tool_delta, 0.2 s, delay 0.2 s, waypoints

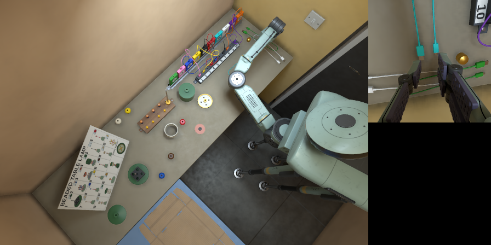R 504 1348 832, -4 99 14, -64 -13 76, 27. Base. Camera 1440, 1 97 23, 100 -1 0

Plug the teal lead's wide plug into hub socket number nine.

R500489507511499490500 B500501500
